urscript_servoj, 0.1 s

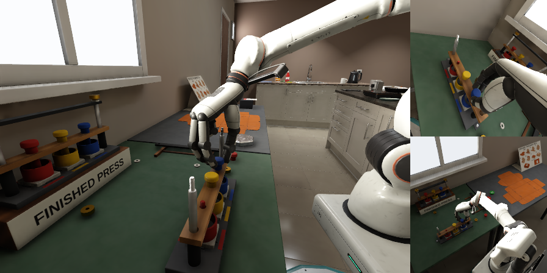R joints 20 -11 123 25 62 -84, 498 -15 118, -6 12 -99, 88 47 1, 21, tips 21 43 176, 34 85 178, 9 85 178, -14 60 80, -31 60 72. Torso joints 411. Base. Camera 509 453 337, 4 -94 -33, -100 -4 0
servoj([0.3551, -0.1837, 2.1529, 0.4290, 1.0805, -1.4694])
rq_move(216)
set_thumb([0.021, 0.043, 0.176])
set_index([0.034, 0.085, 0.178])
set_middle([0.009, 0.085, 0.178])
set_ring([-0.014, 0.060, 0.080])
set_little([-0.031, 0.060, 0.072])
set_torso([0.411])
set_base([0.000, 0.000, 0.0000])

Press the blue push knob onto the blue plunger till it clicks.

servoj([0.3534, -0.1746, 2.1662, 0.4467, 1.0586, -1.4804])
rq_move(244)
set_thumb([0.025, 0.072, 0.167])
set_index([0.031, 0.069, 0.173])
set_middle([0.008, 0.072, 0.172])
set_ring([-0.014, 0.061, 0.079])
